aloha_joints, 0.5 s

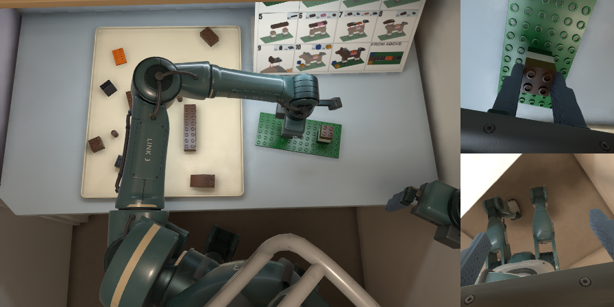R joints -19 140 57 112 -37 92 -123, 316 -169 376, 0 0 -100, 0 -100 0, 110. L joints 97 26 -110 91 -84 72 -10, 488 103 63, 1 -1 -100, -95 -30 -1, 31. Torso joints 313. Base. Camera 112 84 1028, 24 12 -96, 45 -89 0
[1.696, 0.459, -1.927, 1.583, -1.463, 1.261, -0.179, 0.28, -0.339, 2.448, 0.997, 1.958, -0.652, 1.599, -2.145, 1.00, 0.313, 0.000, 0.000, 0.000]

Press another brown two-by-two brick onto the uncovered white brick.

[1.698, 0.462, -1.926, 1.587, -1.463, 1.263, -0.187, 0.41, -0.339, 2.448, 0.997, 1.959, -0.652, 1.598, -2.145, 1.00, 0.314, 0.000, 0.000, 0.000]
